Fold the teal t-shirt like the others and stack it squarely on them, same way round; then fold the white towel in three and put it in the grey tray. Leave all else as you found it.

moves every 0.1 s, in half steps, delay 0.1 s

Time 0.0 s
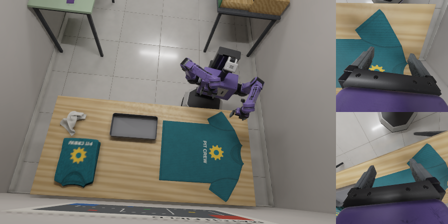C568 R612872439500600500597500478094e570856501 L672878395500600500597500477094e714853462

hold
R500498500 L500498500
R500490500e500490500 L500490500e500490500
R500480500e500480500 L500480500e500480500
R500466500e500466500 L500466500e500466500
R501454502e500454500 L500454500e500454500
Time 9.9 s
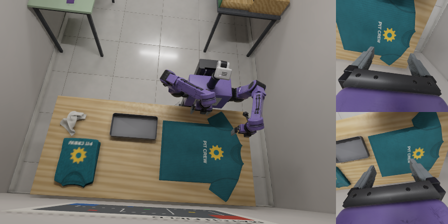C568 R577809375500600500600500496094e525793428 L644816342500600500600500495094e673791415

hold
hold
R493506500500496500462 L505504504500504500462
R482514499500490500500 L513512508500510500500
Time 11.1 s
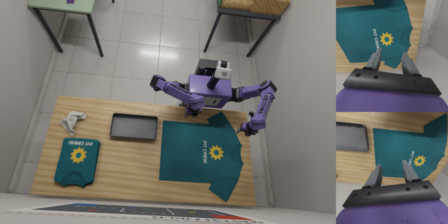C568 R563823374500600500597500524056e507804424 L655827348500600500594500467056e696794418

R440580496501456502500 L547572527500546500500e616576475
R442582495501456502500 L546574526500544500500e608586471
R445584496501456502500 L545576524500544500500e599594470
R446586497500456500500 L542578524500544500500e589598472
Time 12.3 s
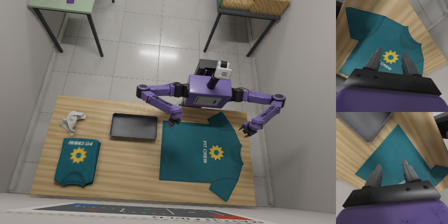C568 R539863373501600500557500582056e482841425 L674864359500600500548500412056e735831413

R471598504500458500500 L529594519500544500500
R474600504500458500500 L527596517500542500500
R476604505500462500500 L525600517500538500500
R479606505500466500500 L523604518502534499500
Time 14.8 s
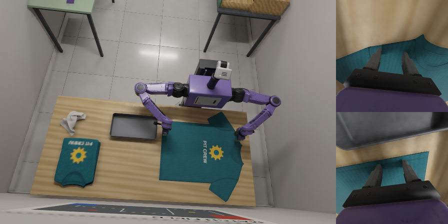C568 R529921375500600500506500600056e477861441 L684921366500600501495501400056e745859424

hold
hold
L500506500
hold
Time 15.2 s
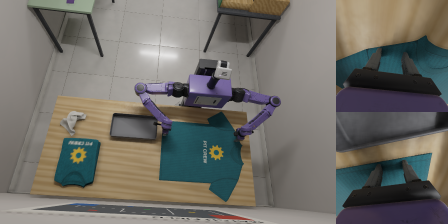C568 R529924375500600500505500600056e477862440 L684924366500600500495500400056e745859423

hold
R500506500500500500497 L500506500500502500497
hold
R500506500500500500497 L500506500500500500497
L500506500502500499500
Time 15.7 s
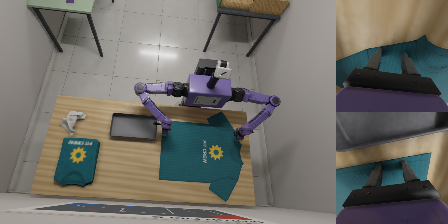C568 R529924375500600500505500600051e477862440 L684924366500600500494500400051e745859424

R500506500500500500497 L500506500502500499497
hold
R500506500502502499497 L500506500500500500497
hold
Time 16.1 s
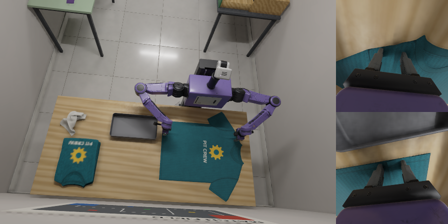C568 R529924375500600500505500600046e477862440 L684924366500600500494500400046e745859423

R499506498502500499497 L500506500500500500497
R500506500500500500500
R500506500500500500497 L502506499502500499497
hold
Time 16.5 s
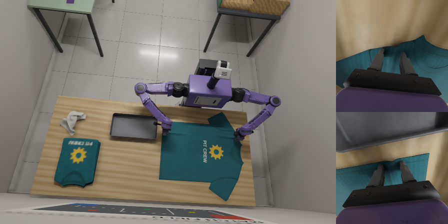C568 R529924375500600500506500600041e477862440 L684924366500600499494499400041e745859424

R500506500500500500497 L502506499502500499497
hold
R500506500500500500497 L500506500500500500497
hold
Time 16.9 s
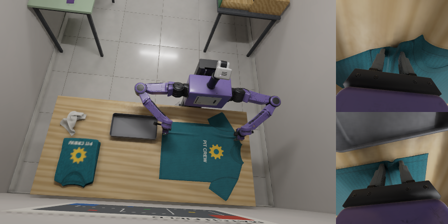C568 R529924375500600500506500600036e477862440 L684924366500600500494500400036e745859423

R499506498502500499497 L500506500500500500497
hold
R499506498502500499497 L500506500502500499497
hold
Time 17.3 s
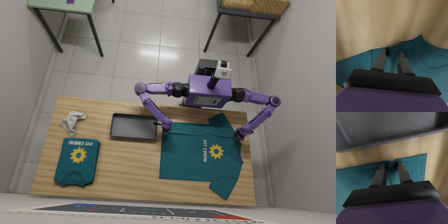C568 R529924375500600500506500600031e477862440 L684924366500600499494499400032e745859424

R500506500500500500497 L502506499502498499497
hold
R500506500500500500497 L502506499500500500497
L500506500500500500500
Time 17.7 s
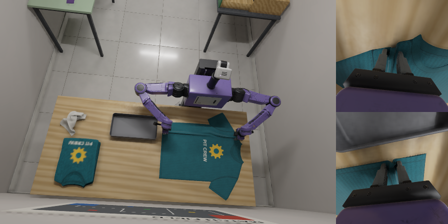C568 R529924375500600500505500600027e477862440 L684924366500600500494500400027e745859423

R500506500500500500497 L500506500500500500497
hold
R500506500500500500497 L500506500502500499497
hold
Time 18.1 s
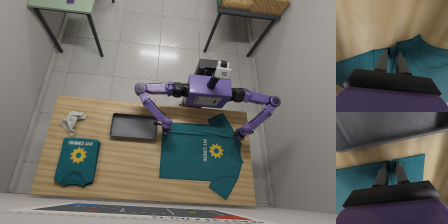C568 R529924375500600500505500600022e477862441 L684924366500600499494499400022e745859424

R499506498502502499497 L500506500502500499497
hold
R499506498502500499497 L502506499500500500497
R500506500500500500500
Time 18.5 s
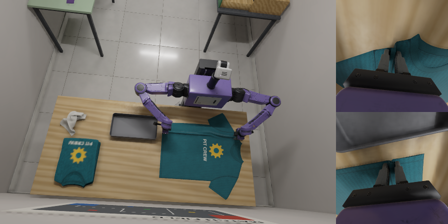C568 R529924375500600500506500600018e477862441 L684924366500600500494500400018e745859423

R500506500500500500497 L502506499500500500497
hold
R500506500500500500497 L501506502502500499497
hold
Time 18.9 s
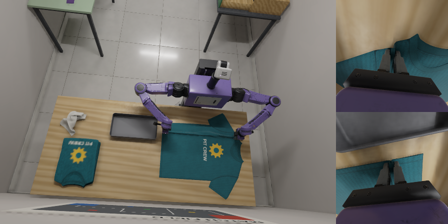C568 R529924375500600500506500600014e477862441 L684924366500600499494499400013e745859424

R500508500500500500497 L501506502502500499497
hold
R500506500502500499497 L500506500500500500497
hold
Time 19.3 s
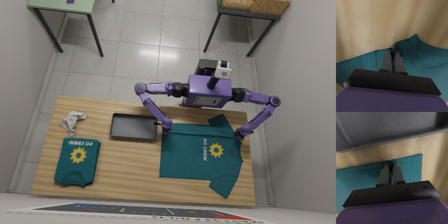C568 R529924375500600499506501600011e477862441 L684924366500600500494500400009e745859423

L502506499500500500497
R500506500500500500497
hold
hold
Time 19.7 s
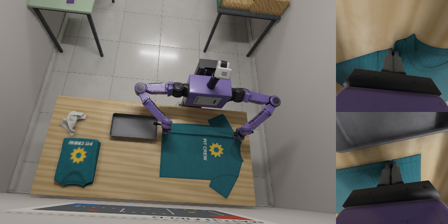C568 R529924375500600499505501600008e477862441 L684924366500600499494499400005e745859424

hold
R500508500502500499497
hold
hold
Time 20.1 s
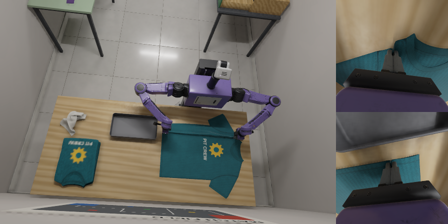C568 R529924375500600499505501600005e477862441 L684924366500600499494499400005e745859424

R500498497 L500496497502500499490
R500486493 L501484494
R499468488501500502490 L501466487
R498448484 L500448483
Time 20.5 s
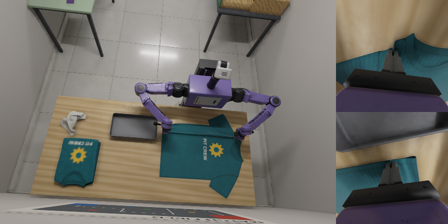C568 R529923374501600500505500600004e477862441 L684923366500600500494500400004e745859424

R496430478 L501430477
R497420472 L502422472
R495416466 L500416466
R496416464 L500416463
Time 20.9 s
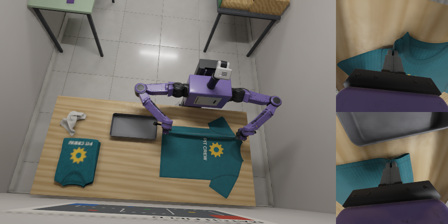C568 R529913371500600500505500600004e477860438 L684913362500600500494500400004e744856422

R495418459 L499418461
R497418458 L499418458
R497420455 L499420454
R496420451e510470456 L498420450
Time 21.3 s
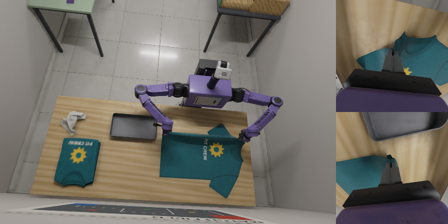C568 R528900365500600500505500600004e478855432 L684900356500600500494500400004e742850417

R497422445e513470451 L498422447e477454462
R498426442 L498424442
R498428440 L498428440
R498430437 L496430436
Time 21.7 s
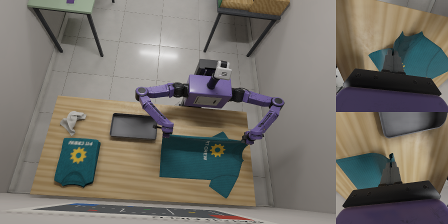C568 R528888357500600500505500600004e480850425 L684888348500600500494500400004e739842412

R497432435 L497432435
R496436434 L496436434
R495440432 L496440431
R495444429 L495444429
